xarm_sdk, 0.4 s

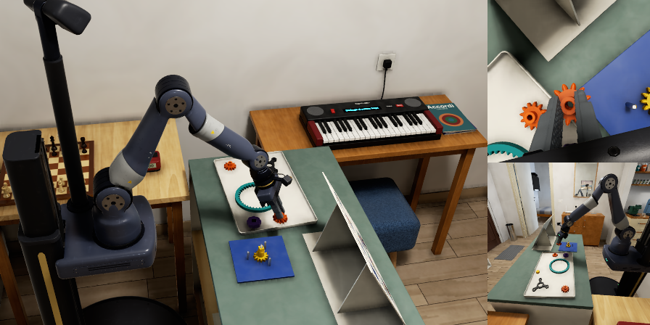R 579 -41 109, 38 -18 -91, -44 -90 -1, 16. Base. Camera 140 -1382 1378, 18 77 -61, 98 -21 3
arm.set_servo_cartesian([579.0, -41.3, 108.6, -179.6, -24.6, -26.5])
arm.set_gripper_position(122)
base.move(0.0, 0.0, 0.0)

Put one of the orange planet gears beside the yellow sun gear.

arm.set_servo_cartesian([533.8, -123.2, 115.1, -179.5, -24.5, -39.0])
arm.set_gripper_position(0)
base.move(0.0, 0.2, 0.0)
